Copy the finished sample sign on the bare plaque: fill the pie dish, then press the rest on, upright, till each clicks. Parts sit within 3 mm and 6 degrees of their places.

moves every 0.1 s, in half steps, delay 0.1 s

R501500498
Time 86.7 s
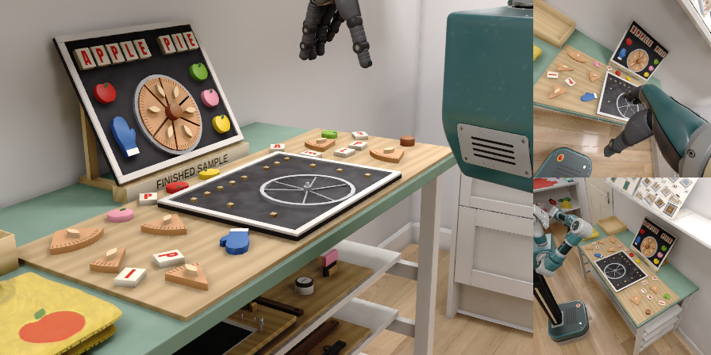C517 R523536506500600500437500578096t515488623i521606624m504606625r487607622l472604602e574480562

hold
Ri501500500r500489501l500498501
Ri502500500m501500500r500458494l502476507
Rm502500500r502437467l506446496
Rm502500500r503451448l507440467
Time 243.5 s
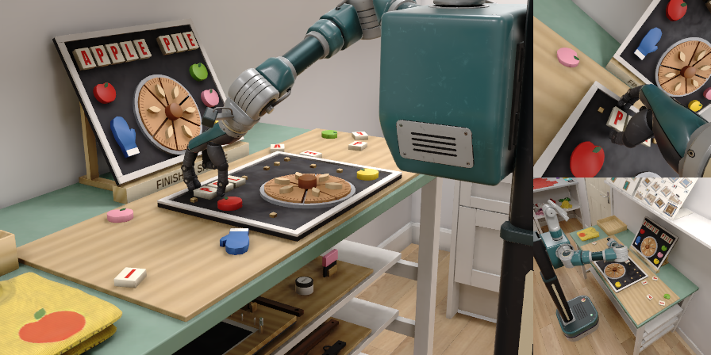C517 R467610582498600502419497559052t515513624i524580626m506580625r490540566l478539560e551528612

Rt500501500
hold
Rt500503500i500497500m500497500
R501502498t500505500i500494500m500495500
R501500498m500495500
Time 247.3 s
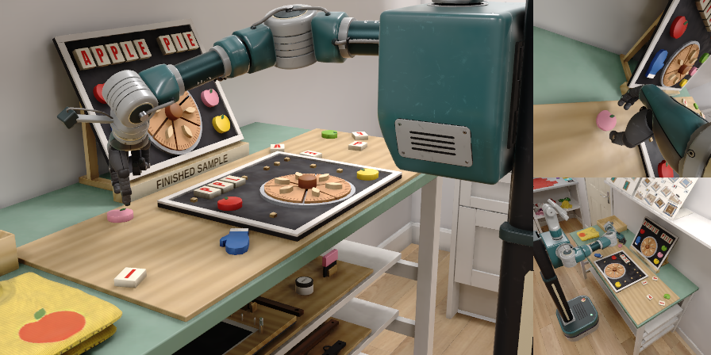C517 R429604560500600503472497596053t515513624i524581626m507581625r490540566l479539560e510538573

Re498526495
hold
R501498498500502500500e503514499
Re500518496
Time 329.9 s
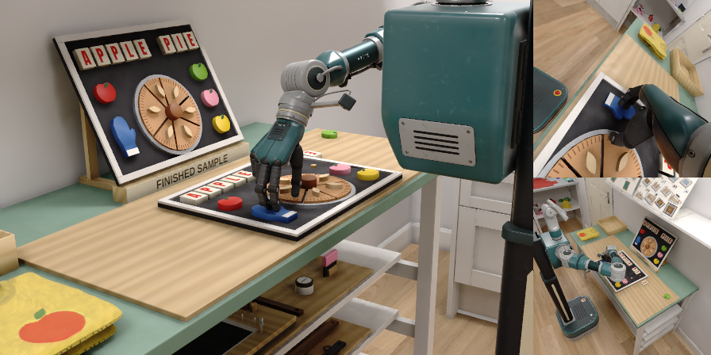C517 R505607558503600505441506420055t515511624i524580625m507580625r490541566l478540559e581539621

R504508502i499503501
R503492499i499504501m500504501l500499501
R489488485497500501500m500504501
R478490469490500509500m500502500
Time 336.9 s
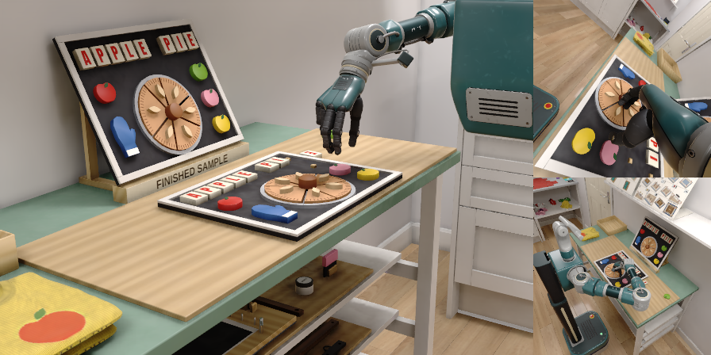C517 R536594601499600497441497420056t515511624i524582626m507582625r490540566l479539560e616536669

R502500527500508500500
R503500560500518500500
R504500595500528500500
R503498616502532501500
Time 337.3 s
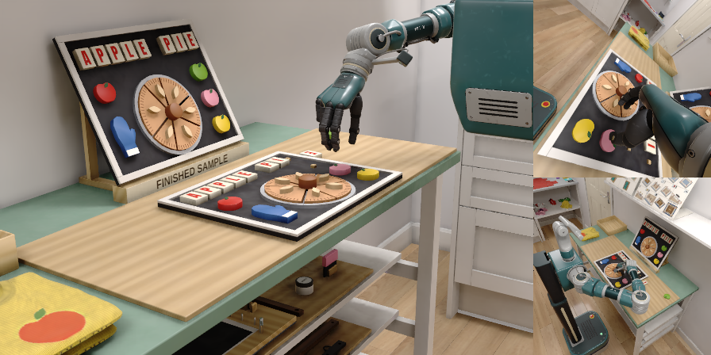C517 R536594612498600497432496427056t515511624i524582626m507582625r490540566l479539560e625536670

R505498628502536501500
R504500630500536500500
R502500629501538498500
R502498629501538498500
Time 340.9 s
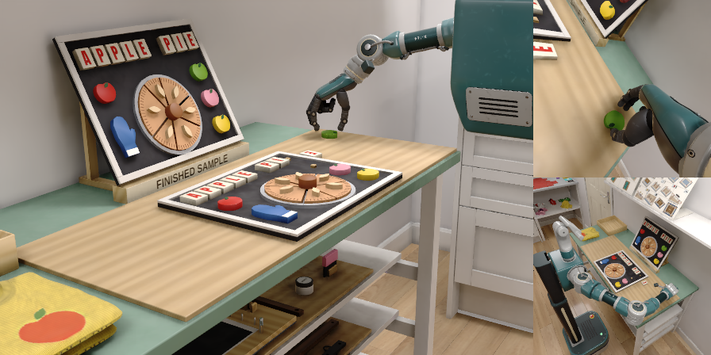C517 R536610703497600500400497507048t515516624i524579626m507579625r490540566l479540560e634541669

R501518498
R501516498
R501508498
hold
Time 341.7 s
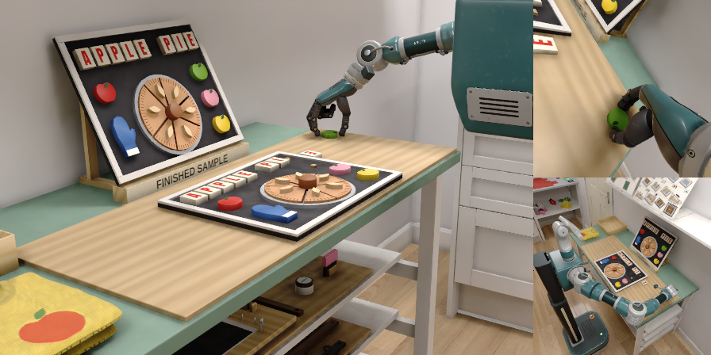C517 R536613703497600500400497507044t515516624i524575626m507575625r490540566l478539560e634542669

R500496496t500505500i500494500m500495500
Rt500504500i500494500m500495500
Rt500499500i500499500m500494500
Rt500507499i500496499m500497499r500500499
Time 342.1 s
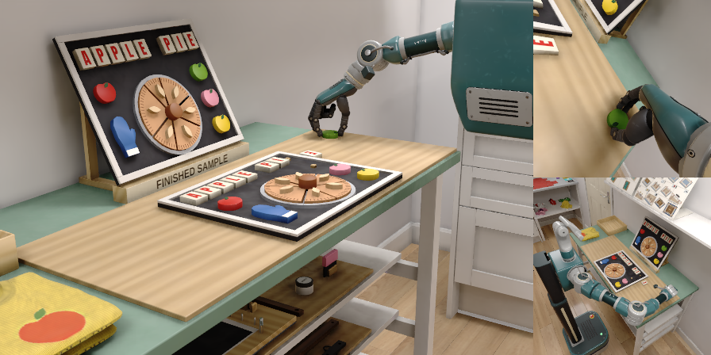C517 R536613703497600500400497507038t515518625i524571626m507571626r490540566l478539560e634542669

Rt501516497i499493498m499495498r500500497l500500497
Rt502523495i499490498m499493497l501500497
Rt502521495r500500497
R501494498t502521495i499488497m500490497r500500497l501501498
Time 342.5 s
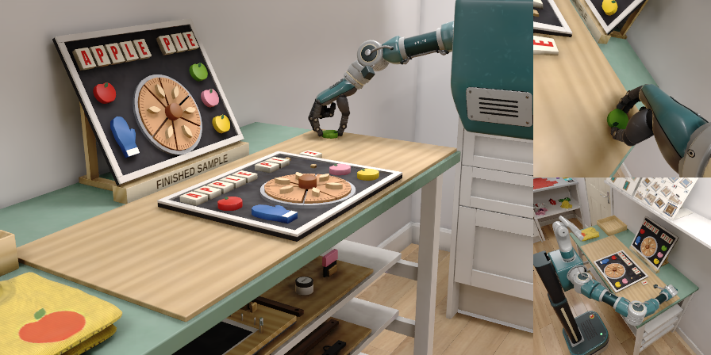C517 R536613703497600500400497507035t515521624i524570626m506571625r490540563l479539557e634542669

R501476498l501500498
R500458494500498500500r500500497l500500498
R499452482500486500500
R494460467500472500500r500501497l500500498
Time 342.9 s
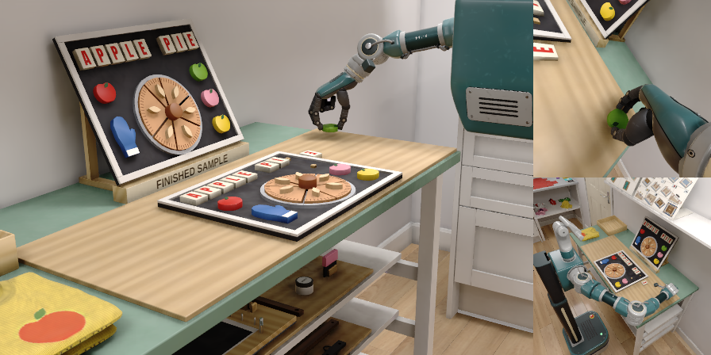C517 R536606702497600500400497503035t515521624i524570626m506571625r490540560l479540554e635540669

R490472450500454500500e486494503
R488484436500440500500r500501498l500501498
R486492429500434500500
R487496427498432499500
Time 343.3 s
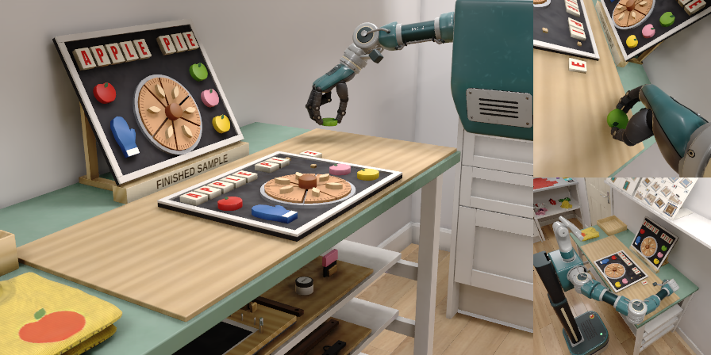C517 R534602691497600499406497466035t515521624i524570626m506571625r490541557l478541552e632540669

R487498427498432499500r500501499l500501499
R487498427500432500500
R487500427500434500500
R486498429498434499500r499501499
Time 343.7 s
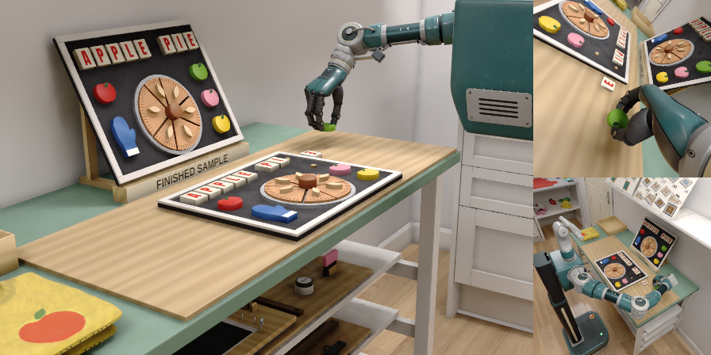C517 R531602676498600498433497426035t515521624i524570626m506571625r490542556l478542551e623542669

R486500429498434499500
R486500429500432500500
R487498427500432500500
R487498427500434500500
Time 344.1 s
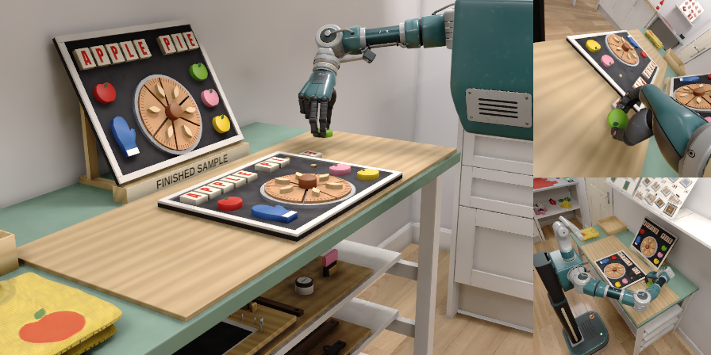C517 R529602662499600496475496403035t515521624i524570626m506571625r490543556l478542551e610544668

R487498427500434500500
R486500429500434500500
R486500429498432499500
R487500427498432499500
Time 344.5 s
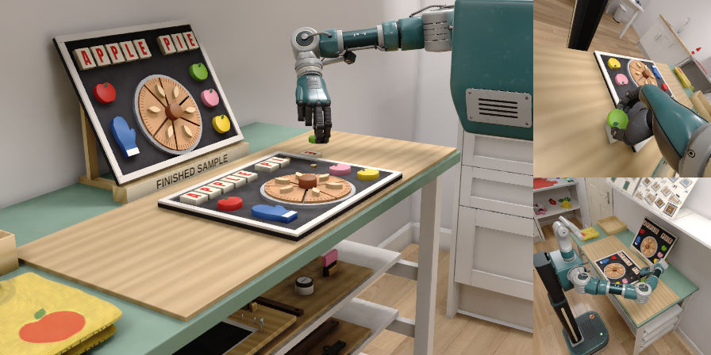C517 R526602649500600496517496401035t515521624i524570626m506571625r490543556l478542551e600544666

R487498427500434500500
R489498428500434500500e432494471
R489500428500434500500
R487504432500436500500
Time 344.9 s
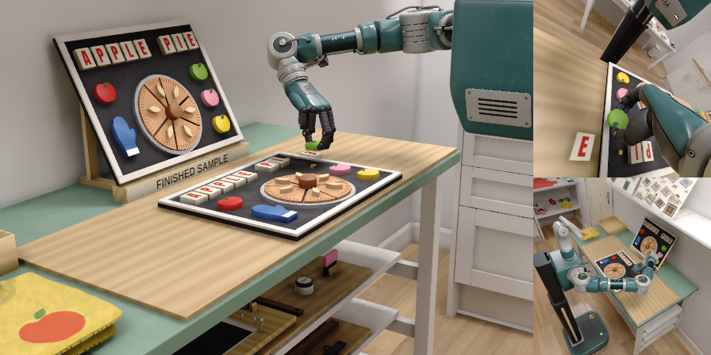C517 R524602633503600496565496424035t515521624i524570626m506571625r490543556l478542551e583544660

R489514448500452500500e451496471
R494522467500472500500e467492480
R500518485500488500500e480492490
R501508492500494500500
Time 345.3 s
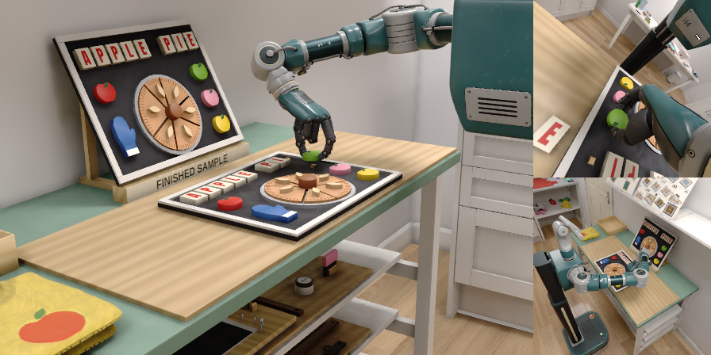C517 R522606626503600497582496443035t515521624i524570626m506571625r490543556l478542551e576542655

R502502496
hold
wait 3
R501504498500502500500
R501510498503504499500
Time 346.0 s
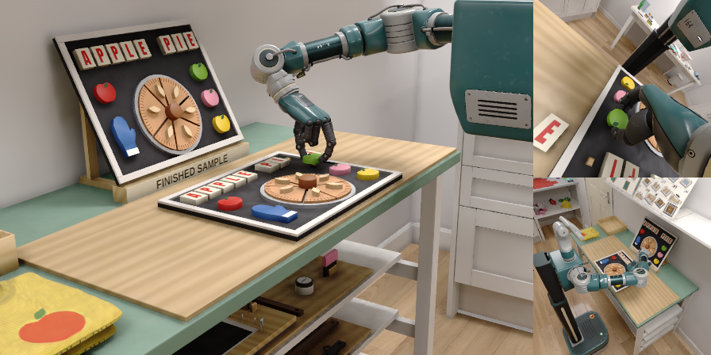C517 R522606625503600497582496443035t515521624i524570626m506571625r490543556l478542551e575543655

R501510498
R501508498
R501506498
R501508498
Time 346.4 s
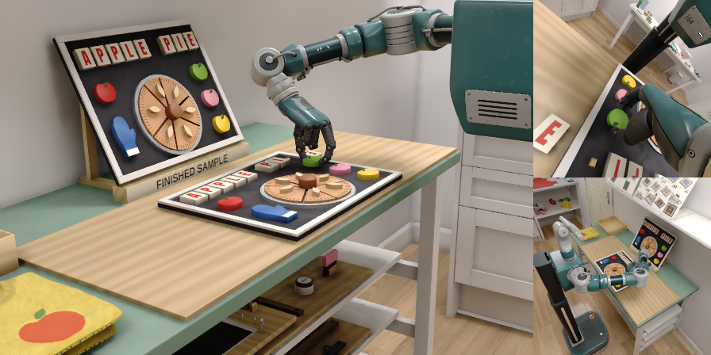C517 R522608626504600498581496442035t515521624i524570626m506571625r490543556l478542551e575543655

R502510496
R502510496
R501506498
hold
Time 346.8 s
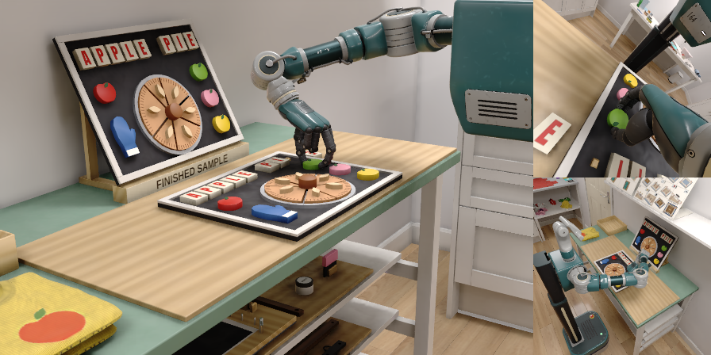C517 R523610626504600498581496442035t515521624i524570625m506570625r490543556l478542551e575544655

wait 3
R501502498t501511498i499494499m500495498
R499498497502500501500t501500500i500499500m500499500
Rt500499500i500501500m500501500
R498498499t500499500i500501500m500501500
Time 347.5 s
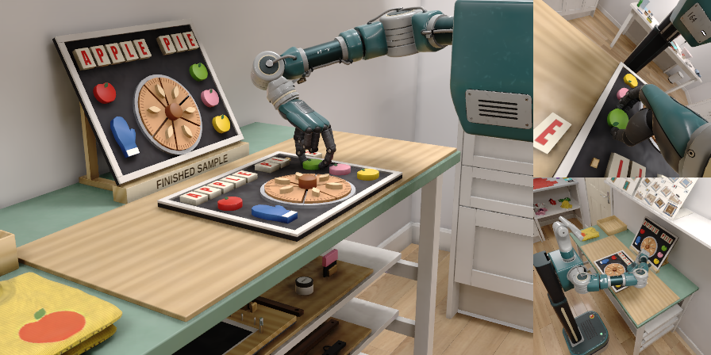C517 R522610626503600499581496442037t516519624i525571626m506572626r490543556l478542551e575544655

Rt500498500i500502500m500502500
R499494497t500497500i500502500m500502500
R501486498t500496500i499506499m500505499r500500503l501498502
R499478497t500498500r500499504l500499503
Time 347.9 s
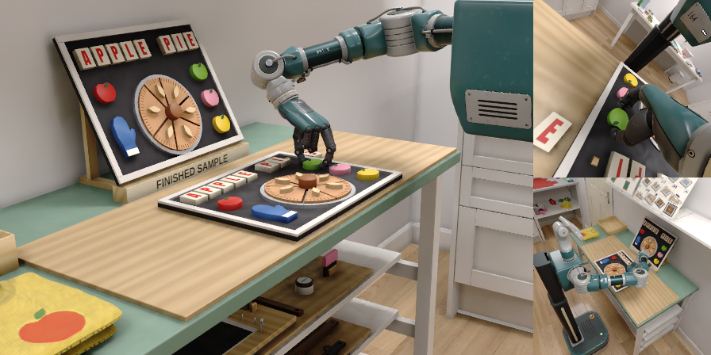C517 R522609626503600499581497442043t515517624i525574626m506575626r490543556l478542551e575543655

R492476503505500504500i499503500m500503500r500498507l501498505
R484480508507500509500
R474488515510500513500r500501503l500500503
R473498517509500515500m500499500r500500502l500500503
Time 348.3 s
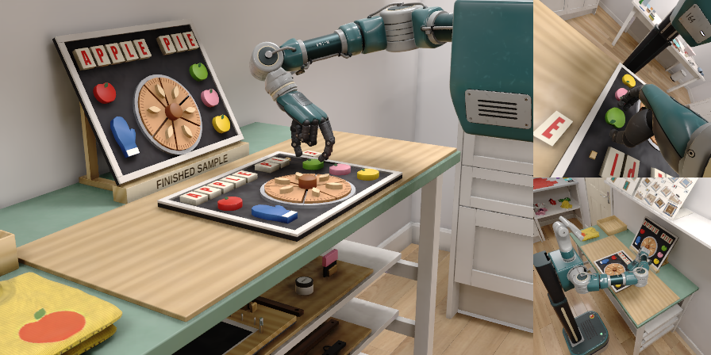C517 R520605628499600502581502442048t515515624i523578626m507579625r490541563l479539557e575541655

R481508509507500509500r500500502l500500502
R492518503
R501526498502500501500r500499501l501500501
R501530498r500499501
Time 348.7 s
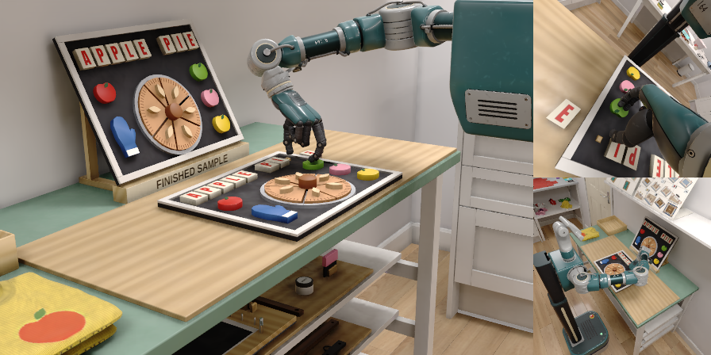C517 R516606630494600505581508442048t515515624i523578625m507578625r490541565l478539559e574541654

R501530498
R500526500m500502501
R499508502
R503490499501500503500i501501501
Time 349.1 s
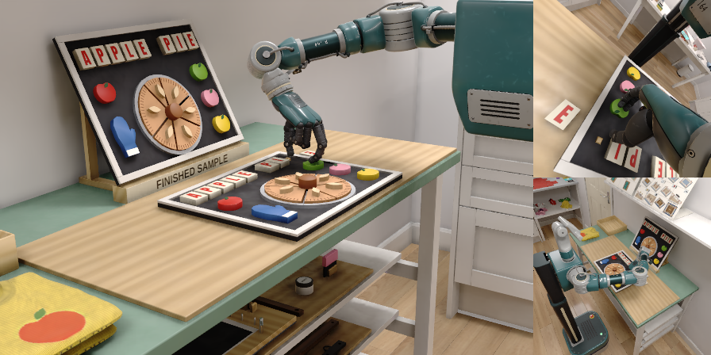C517 R516607630495600505581507442046t515515624i523577625m506576624r490540566l479539560e573541654

R515486489497500497500i501501501m500502501
R531488478491500490500
R532502476490500487500
R522514483493500491500m500499500
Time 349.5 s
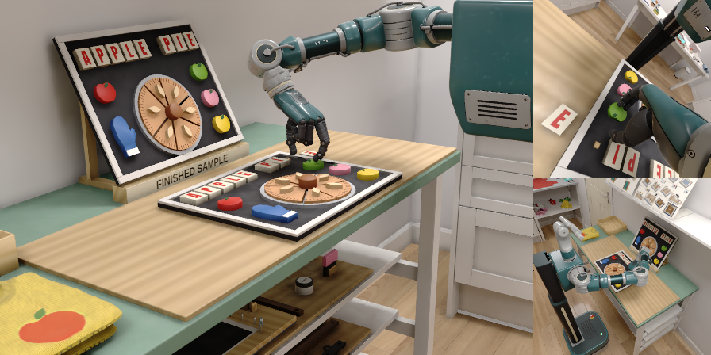C517 R520605627500600501582501442048t515515624i524578626m506579626r490540566l479539560e575542655

R511526489496500494500
R502528494499500497500
R502520496
hold
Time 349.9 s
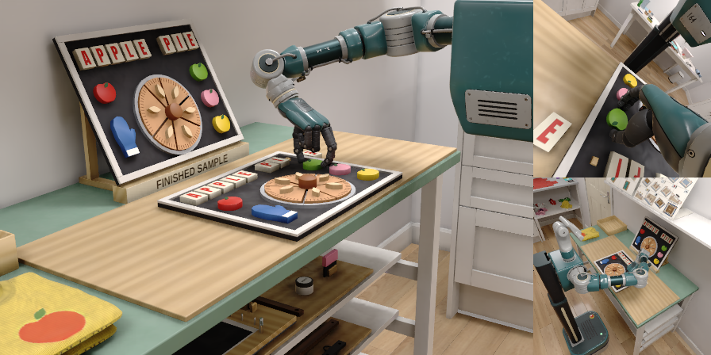C517 R522610626504600499581496442048t515515624i524578626m506578626r490540566l479539560e575544655

hold
Rt499501500
R501504498t499503500i499496499m500496499
R501502498t500505500i499494499m500494499
R501498498i500494500
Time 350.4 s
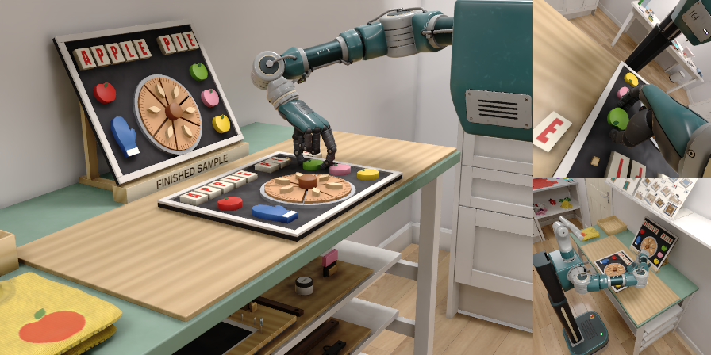C517 R522610626503600499581497442045t515516624i524576625m506575625r490540566l479539560e575544655

Rt500505500i500496500m500501500
Rt500504500i500501500m500501500
Rt500504500i500502500
Rt500504500
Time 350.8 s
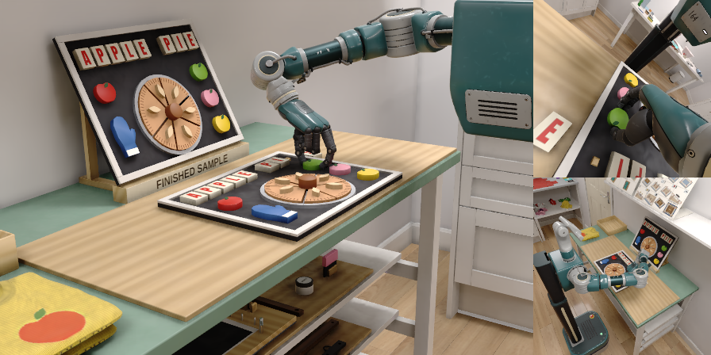C517 R522610626503600499581497442039t515520624i524574625m506575625r490540566l479539560e575544655

Rt499500500i500499500
Rt500510498i499494499m500495499r500500499l500500499
R502498496t501520495i499489498m500490497r500500497l500500497
R502496496t503528492i499486497m499487496
R501494498r500500497l501500497
R501492498t503528491i498486497m499487496r500500497
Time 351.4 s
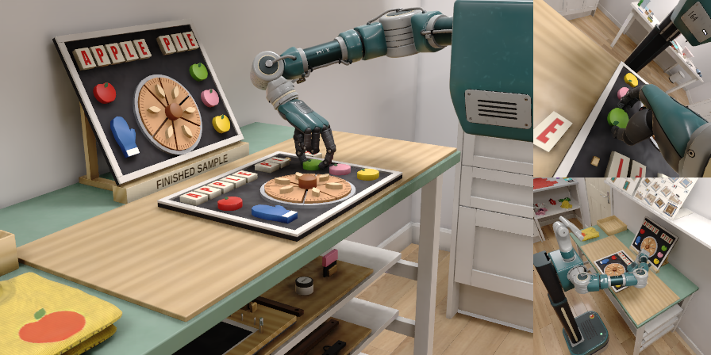C517 R522610626503600499581497442035t515523624i524572625m506573625r490540563l479539557e575544655

R502492496i498486497m500487496l501501498
R502492496r500500497l500501498
Rl500500498
Rr500501497l500500498
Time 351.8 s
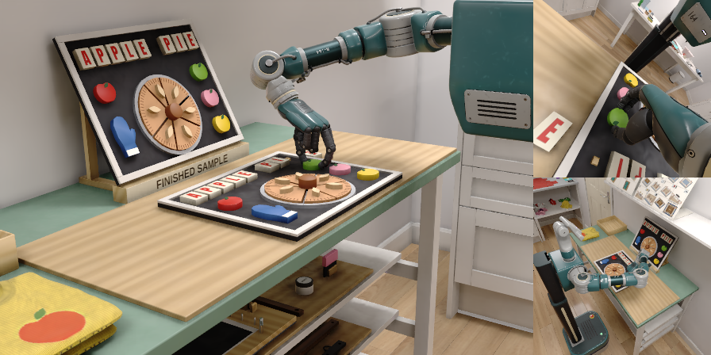C517 R522609626503600499582497442034t515523624i524572625m506573625r490540560l479540554e575544655

Rt502521494i499489498m500490497
R502496496t500507498i500496499m500497499r500500501l500501500
Rt500499500i500501500m500501500l500500501
Rt500499500
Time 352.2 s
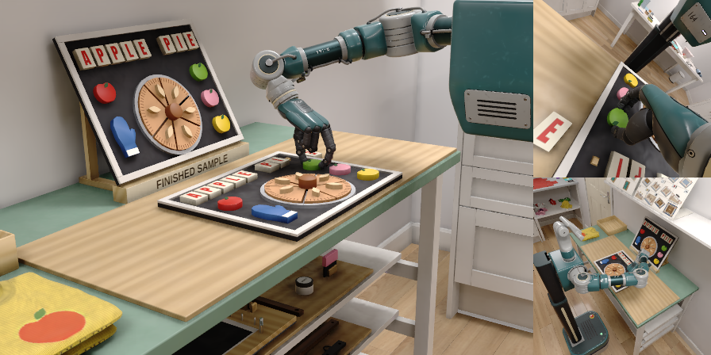C517 R522609626503600499582497442035t515522624i524572626m506573625r490540558l479540553e575544655

Rt500499500i500502500m500502500
Rt500499500i500503500m500503500
R502498496t500494500i500506500m500506500r500500501l501500501
R502482496t500491500i500507500m500507500r500500502l500500502
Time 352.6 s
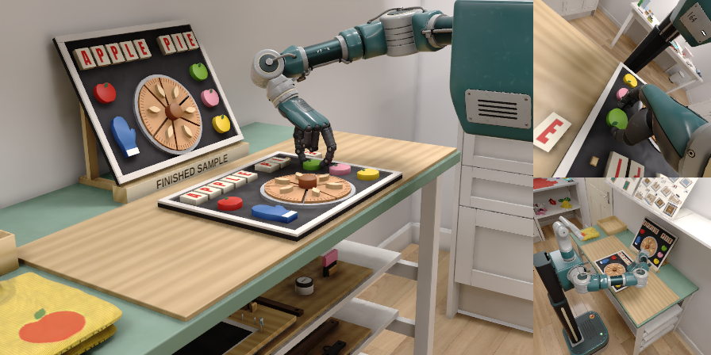C517 R522609626503600499581497442042t515519624i524576626m506576625r490540560l478540554e575544655

R501464503t500493500i500504500m500504500
R501466529500504500500t500497500i500502500r500500502l500500502
R502480562500506500500r500500502
R504494599499510502500r500500502l500500502e515476511
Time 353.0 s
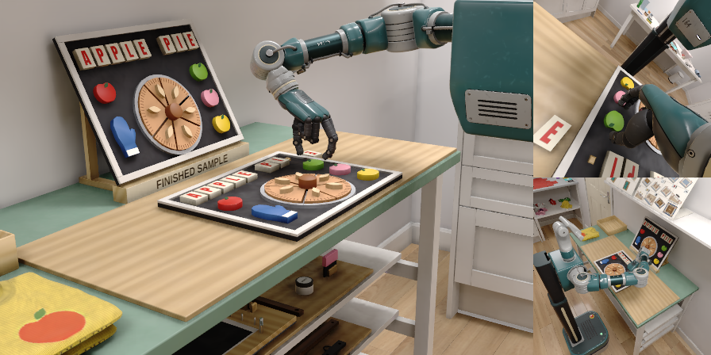C517 R522603630503600499581496441054t515512624i524581626m506581625r490540562l478540556e577541656

R504500619499512502500r500500502e510474506
R503502601499512502500r500500502l500500502
R502508562500508500500r500500502
R501508529
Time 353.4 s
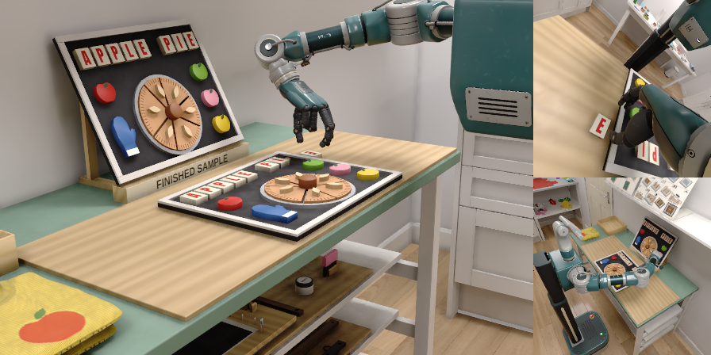C517 R523604651502600497576496435055t515512624i524581626m506581625r490540565l478540558e578538657

R501504509l501499501
hold
R501500498
hold
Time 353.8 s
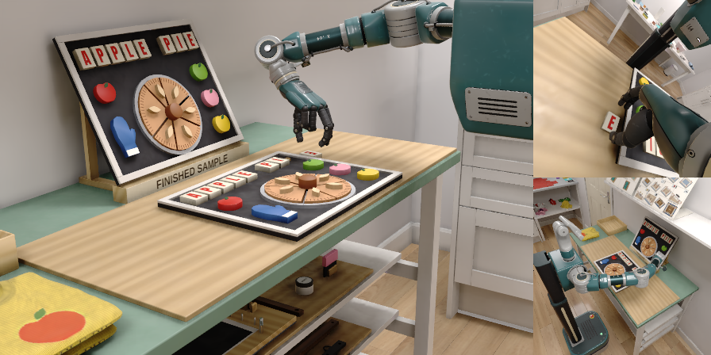C517 R523605654502600498575497434055t515512624i524581626m506581625r490540566l479539559e578539657

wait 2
R499514497503500499500
R496528498503498497500
R496536498
R498532499
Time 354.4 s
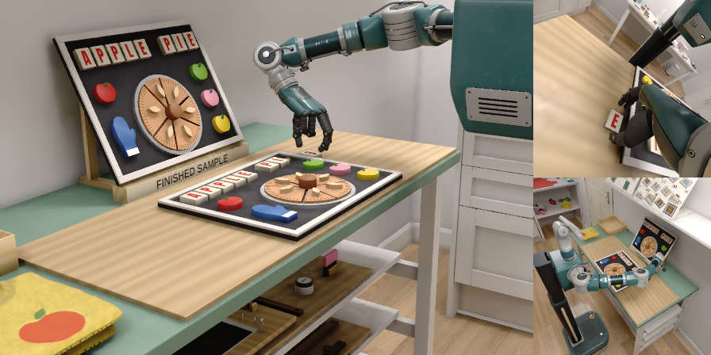C517 R522609654504600499576497435055t515512624i524581626m506581625r490540566l479539559e576541655

R503524499
R503516499
hold
R502506496
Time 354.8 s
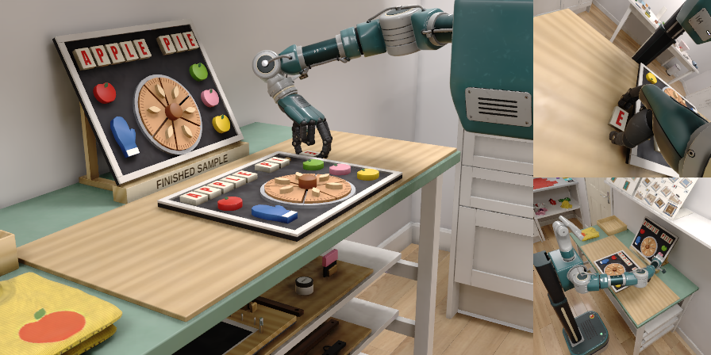C517 R522612654503600499576497435054t515512624i524581626m506581625r490540566l479539559e575543655

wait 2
R501502498t500505500i500495500m500495500
R501498498
R503496499t500505500i500495500m500495500
Rt500505500i500495500m500495500
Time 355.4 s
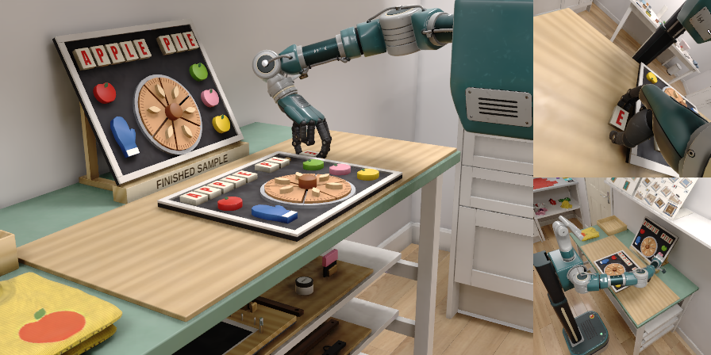C517 R522612655503600499576497435048t515514624i524577626m506577625r490540566l479539559e575543655

Rt500504500i500494500m500495500
Rt500504500i500494500m500495500
Rt500499500i500497500m500495500
Rt500505499m500499499
